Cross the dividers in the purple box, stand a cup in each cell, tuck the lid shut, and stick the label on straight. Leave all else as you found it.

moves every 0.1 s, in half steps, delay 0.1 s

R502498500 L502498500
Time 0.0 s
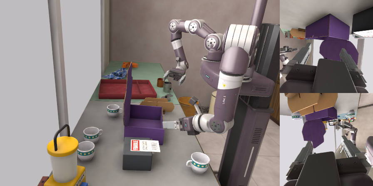C520 R555593563457524413590507458094e563514631 L543606455443544570420489442094e578512416

R498500508507500504500 L501490513491504502500
R495502519520498509500 L500478533481512503500
R490506531534496514500 L500468551468520505500
R486506540543496517500 L499460564460524505500
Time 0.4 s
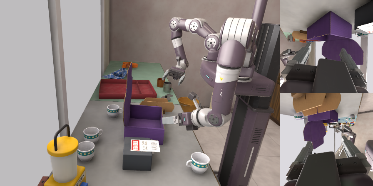C520 R554593565457531415590515460094e564511631 L543604459447550568417483448094e576508419

R485506544547494520500 L499454570457528506500
R485504544547494520500 L499452570457528506500
R485504544547496520500 L497450569455528507500
R485504544547496518500 L497450571455530507500
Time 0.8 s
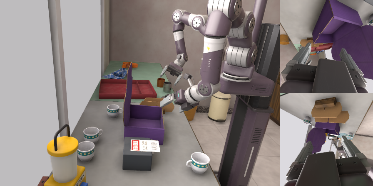C520 R550595575454552428587540473094e567499628 L542594474457569558410466474094e569488437

R487504546547494518500e508472485 L496448573457530508500e524414636
R486500548548492516500e501480496 L495444577458530510500e554420643
R488498551548492514500 L496440582458532512500e581430633
R490496551549490510500 L495438579459532515500e589444608
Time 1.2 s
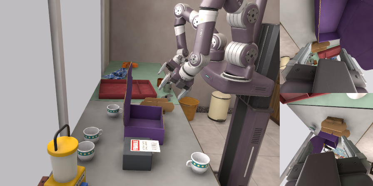C520 R547596585449567446582557494094e569490625 L541583490463583541410456508094e574469466

R492492551550488508500 L493438579461532515500e591454584
R492488551549488504500e538452445 L491436578464532514500e546476540
R493488554547488501500 L491440580464530514500
R493486554548486499500 L490444584464530514500
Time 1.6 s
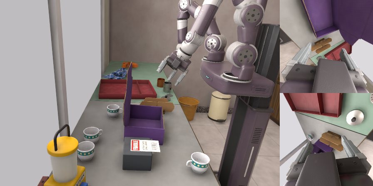C520 R545595595449579465578559519094e574480616 L540572505462589526419455538094e592458486

R494484556548484497500 L488452590466532514500
R495482561548484497500 L486470598466532514500
R498478559545482493500 L488488600470530513500
R501474562546480489500 L489500602472530512500
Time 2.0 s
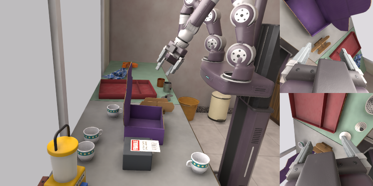C520 R543591609453588492574544551094e579473607 L537562526456590509438463569094e597455494

R503470563545480484500 L490508600475530508500
R506466561542478479500 L488514600478530507483
R508458562539470475500 L487518602480528507500
R507448564536460472500 L489518602480528505500
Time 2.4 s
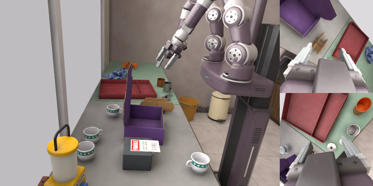C520 R544585623464592514567515573094e585468600 L535564548452588501457475587077e592460509

R504454550526466478500 L492512576487522503500
R502478525514484487500 L495506536496512501500
hold
hold
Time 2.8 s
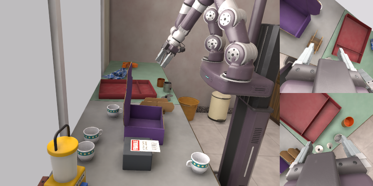C520 R544579632473594522553496585094e587463599 L534567562450587499468483593077e589466521

R501496496e498498501
Re497498503
Re515512491
R502496500500496500484e499496504 L501502502500502500481
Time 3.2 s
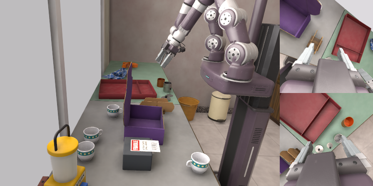C520 R544578631473594522553495585094e587463599 L534567561450587500468482593077e589466521

R499480506501482496500e528506488 L499504522496506501500e497496505
R495466513502468492500 L497506545491512502500
R489454510498452491469 L496510557487516501480
R478444505492442498500 L495510571485520501500
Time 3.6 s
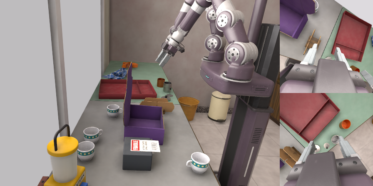C520 R545575634475595521543491590063e589463598 L533568568450587499474486596043e588469525

R473448500492442508478 L493514587485524501488
R474458496493448513500 L493514589485524501500
R479464495493456511500 L494512575488522499500
R487476495496472507500 L497506547492516500500
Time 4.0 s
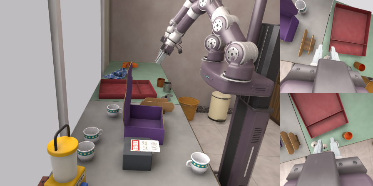C520 R539565634465594503504498600026e595462597 L531571586450587497490498600026e586479536

R495488495499488504500 L498500518
hold
hold
hold
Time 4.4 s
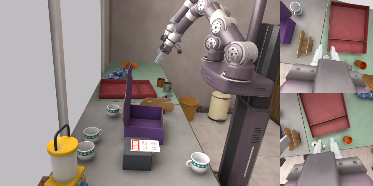C520 R538563634463593499495500600026e596463598 L531572590450587497495501600026e585483540

hold
hold
R504498499
L503496497
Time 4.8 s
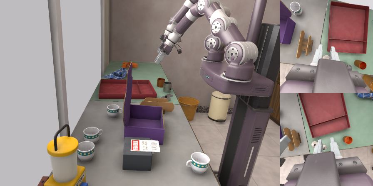C520 R538563634463593499495500600026e596463598 L531572590450587497495501600026e585483540

hold
hold
hold
B498504500
B493513499
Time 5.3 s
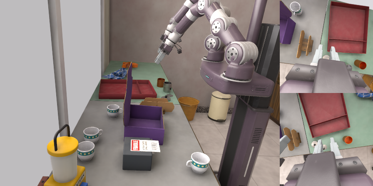C520 R538563634463593499495500600026e596463598 L531572590450587497495500600026e585483540

B486526499
B479538499
B474546498
B472551498
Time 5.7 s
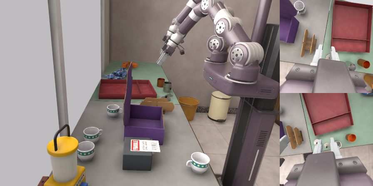C520 R543564625463593498496500600026e602462587 L536572581450587497495501600026e591482530

B472552498
R497502505498500500500 B473550498
B476543498
B482533499
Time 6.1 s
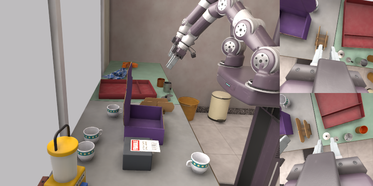C520 R554563605463593499496500600026e613463566 L547572561450587498496500600026e602483508

B488522499
B495509499
hold
hold
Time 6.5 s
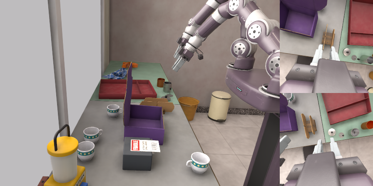C520 R562562591462593499497500600026e619463556 L554571547450586498497500600026e607483498

hold
hold
hold
hold
